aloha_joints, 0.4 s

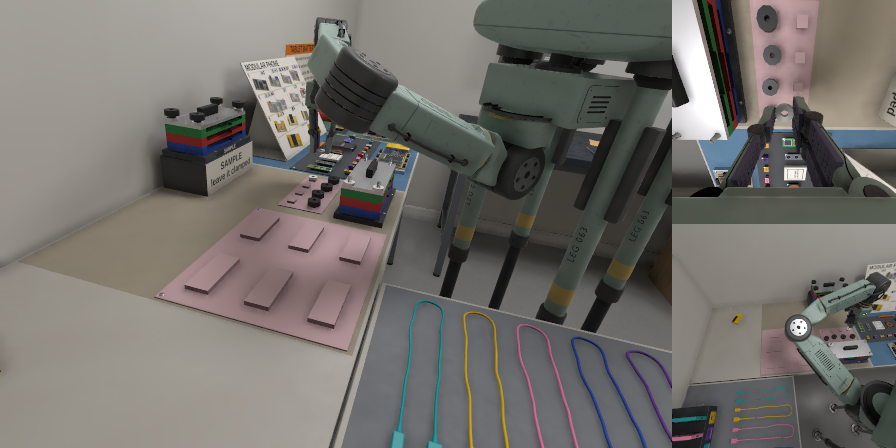R joints -1 109 73 112 -114 -97 18, 438 -362 113, 0 0 -100, 73 -68 0, 22. Torso joints 605. Base. Camera 867 466 381, -45 -76 -46, -88 47 9
[-0.019, 1.910, 1.279, 1.960, -1.994, -1.696, 0.306, 0.18, 0.605, 0.000, 0.000, 0.000]

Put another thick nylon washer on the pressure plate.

[0.018, 1.951, 1.181, 2.132, -2.099, -1.671, 0.071, 0.15, 0.606, 0.000, 0.000, 0.000]
